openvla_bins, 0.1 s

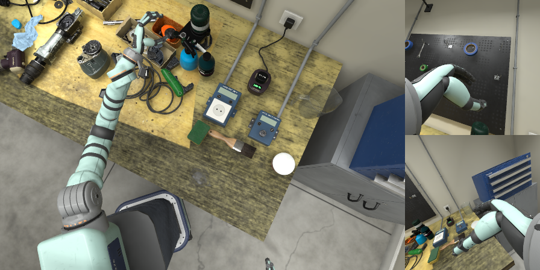R 137 373 701, -32 -80 51, 94 -35 3, 81, tips 13 -10 103, 18 89 104, 3 90 105. L -125 -341 793, 87 -42 26, 27 84 47, 48, tips 13 -9 104, 18 -70 105, 4 -70 105. Camera 1098, 0 -17 -99

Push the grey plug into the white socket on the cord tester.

128 128 128 128 128 128 255 128 128 128 128 128 128 128 128 128 122 121 143 120 136 108 155 128 128 128 128 128 128 128 128 128
